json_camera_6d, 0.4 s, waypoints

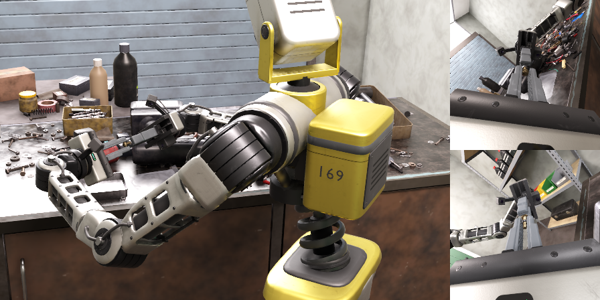R -217 -21 1598, -60 29 -74, -65 35 67, 9. L -240 -10 1569, 61 -30 74, 39 92 4, 12. Camera 1619, 3 -92 -39
{"right": {"position": [-0.217, -0.021, 1.598], "rotation": [-0.459, -0.888, 0.022, -0.651, 0.353, 0.672], "gripper": 0.009}, "left": {"position": [-0.240, -0.010, 1.569], "rotation": [0.691, -0.263, -0.673, 0.393, 0.919, 0.044], "gripper": 0.012}}

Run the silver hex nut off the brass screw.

{"right": {"position": [-0.218, -0.021, 1.597], "rotation": [0.263, -0.803, -0.534, -0.752, -0.517, 0.409], "gripper": 0.000}, "left": {"position": [-0.240, -0.010, 1.570], "rotation": [0.080, -0.900, -0.428, 0.792, 0.318, -0.522], "gripper": 0.000}}
